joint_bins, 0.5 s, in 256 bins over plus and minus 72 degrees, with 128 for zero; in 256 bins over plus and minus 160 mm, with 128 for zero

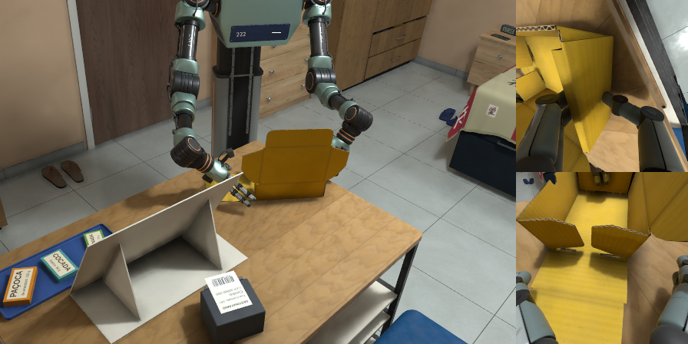R joints 37 15 46 61 -93 -14, 590 -202 32, 1 77 -64, 100 3 4, 126, tips 0 -101 126, 12 101 130, -12 101 129. L joints 31 -6 66 27 -90 -96, 596 65 29, 8 -53 -84, 20 84 -51, 12, tips 0 8 139, 12 -22 147, -12 -22 147. Torso joints 767. Base. Camera 1809 -645 955, -77 31 -56, 33 94 7

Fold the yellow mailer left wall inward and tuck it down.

128 128 128 128 128 128 255 128 128 128 128 128 128 128 128 128 124 126 135 126 128 134 0 128 127 126 128 128 129 128 127 128 128 128 128 128
